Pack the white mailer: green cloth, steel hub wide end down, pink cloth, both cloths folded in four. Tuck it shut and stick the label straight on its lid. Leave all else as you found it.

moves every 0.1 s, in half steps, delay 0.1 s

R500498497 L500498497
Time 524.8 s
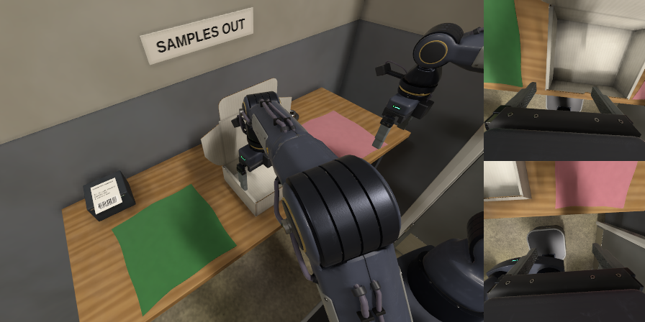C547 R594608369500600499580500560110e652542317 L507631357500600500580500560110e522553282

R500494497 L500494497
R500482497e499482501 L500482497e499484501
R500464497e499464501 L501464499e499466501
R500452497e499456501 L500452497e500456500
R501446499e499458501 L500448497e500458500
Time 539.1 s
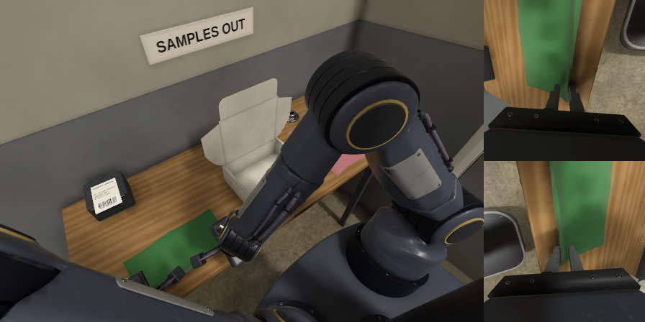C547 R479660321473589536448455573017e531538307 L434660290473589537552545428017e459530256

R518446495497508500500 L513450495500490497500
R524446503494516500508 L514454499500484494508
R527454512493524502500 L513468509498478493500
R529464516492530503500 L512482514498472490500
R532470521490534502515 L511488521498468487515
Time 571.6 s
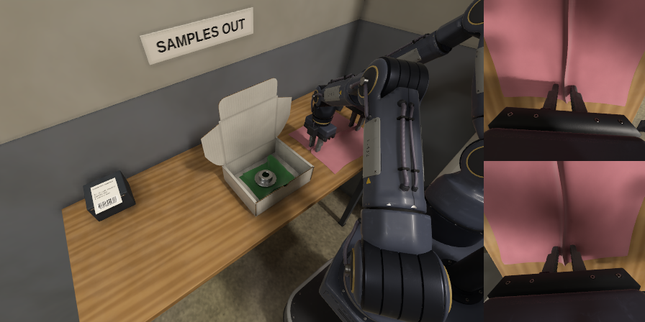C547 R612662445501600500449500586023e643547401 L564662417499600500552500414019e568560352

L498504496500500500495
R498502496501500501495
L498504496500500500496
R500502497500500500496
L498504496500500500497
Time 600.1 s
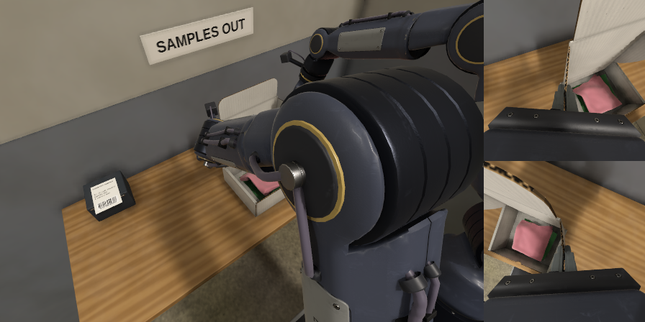C547 R534613406474596514550500587002e585530332 L481617369490576565599500515002e521527277

R488500481503546503500 L523500505501452501500
R489502479504546504500 L526500505506454503500
R493504475509542508500 L526504502512458505500
R498508473513536512500 L525508496517464508500
R506514470520524516500 L525512488524476512500
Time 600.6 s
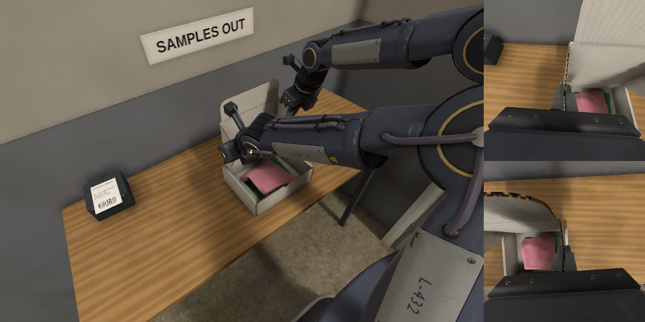C547 R532613401480594528581500558002e579527321 L487617370462572557583500556002e555537285

R513520468525512517500 L521518481526488516500
R516524468526504519500 L516524474529496519500
R514524470525500517500 L513522474528500517500
R516526471525500517500 L515524475528500517500
R516528474526500516500 L516524480526500519500
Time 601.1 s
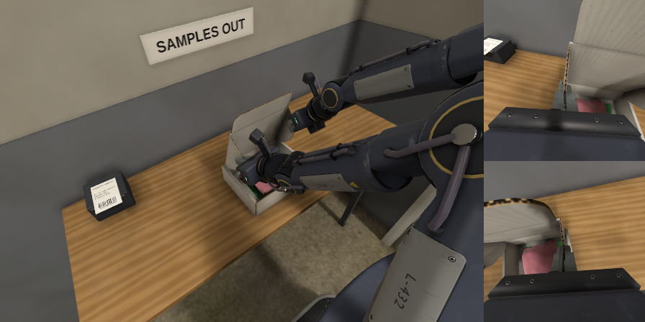C547 R535619394468579552587503548002e585522311 L492622365445549568576497565002e548533282

R519532477529496516500 L515528478526504522500
R516530480526494513500 L512526481525506520500
R514524485522494509500 L508522486520506516500
R509518487516496506520 L507516490513504512500
L504508493507504507500
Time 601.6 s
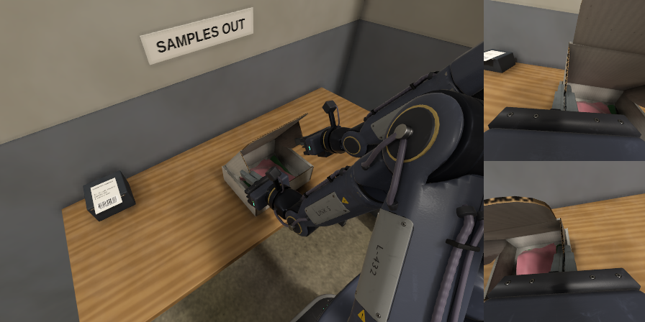C547 R539626389456558568585504552002e586523317 L495629361441522578579496561002e552544294

R500502494
hold
L503498497500500500500
R499498499500500500500
hold
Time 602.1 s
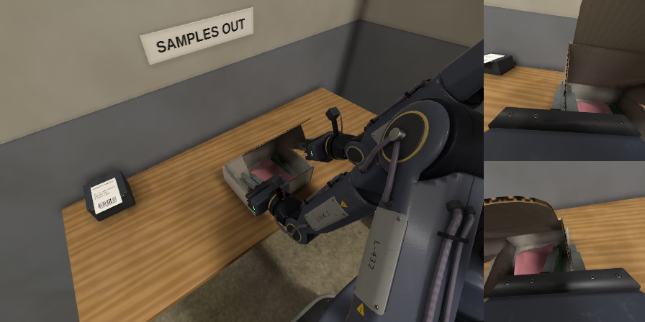C547 R540628388454556569585503553022e585524319 L495630360441517579580497560002e553547297

hold
R501498499
hold
R508494491501498499500
R518486478501494496500
R527476474500488492503
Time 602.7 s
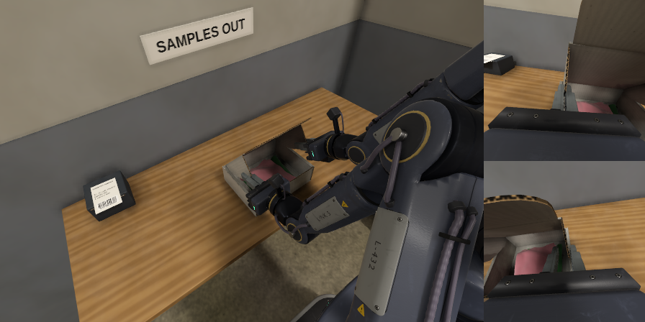C547 R541627386454556569584502554022e585524318 L496630360441518579580497560002e553547296

R535468480499482486500
R535464494501474479506
R533460509499464472500
R530462517499464472504
R525468517501470476500
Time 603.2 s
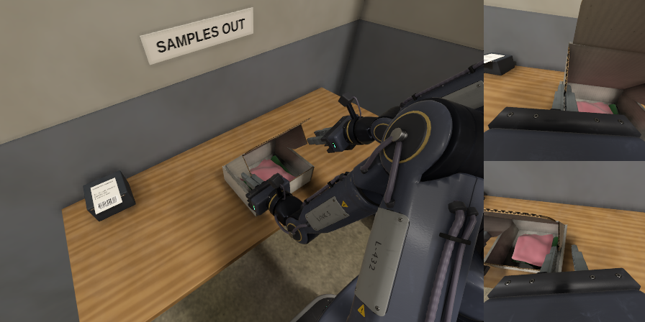C547 R549618385450565557568489573032e608519315 L496630360441518579580497560002e553547296

R516474515501476479500
R513474515499478480500
R508470518499474477505e534510513
R501460523499464472500
R488456522499456466505
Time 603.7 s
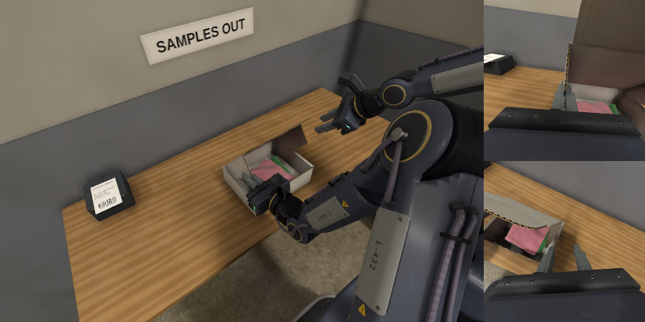C547 R553611390452575545544477587037e626521318 L496630360441518579580497560002e553547296

R483454525499454463500
R474454525499452463506
R473456524499454463500
R468458517500456465504
R461466504502458466500
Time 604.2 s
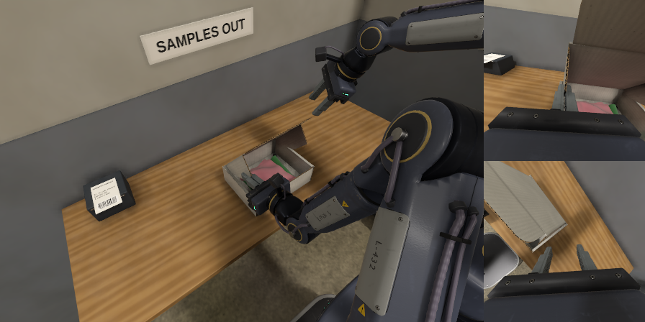C547 R547599398465590525494471596052e620523326 L496630360441518579580497560002e553547296

R450476486500460467500
R435484467500462470500
R426492453500468473500
R419498441499472477500
R420502439499478483500
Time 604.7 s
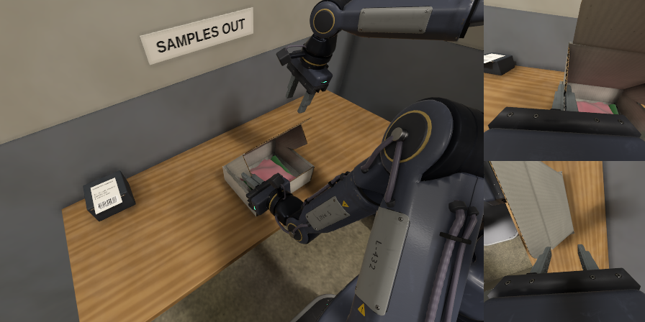C547 R531594391484597516455478586052e604526333 L496630360441518579580497560002e553547296

R423504436501484487500
R428504439501490493500
R434504444500496497500
R444506451
R453504459
